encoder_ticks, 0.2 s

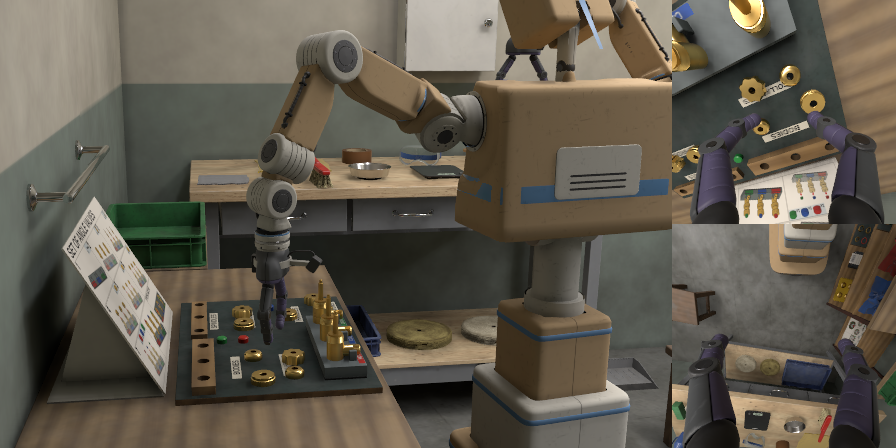R joints 155 -13 -146 64 -62 86 63, 393 -114 452, 0 0 -100, 0 100 0, 126, tips 0 -74 146, 0 74 147. L joints 28 126 -131 96 8 26 41, -134 653 93, 0 -1 -100, -87 49 -1, 55, tips 0 36 146, 0 -35 147. Torso joints 517. Base. Camera -1484 967 609, 93 -29 -23, -30 -95 1
3817,1901,382,2776,1340,3021,2769,126,0,-74,146,0,74,147,2370,3483,558,3140,2140,2346,2517,55,0,36,146,0,-35,147,517,0,0,2048

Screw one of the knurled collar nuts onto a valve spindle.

3817,1901,382,2776,1340,3021,2769,126,0,-74,146,0,74,147,2470,3456,477,3057,2131,2367,2593,55,0,36,146,0,-35,146,517,0,0,2048
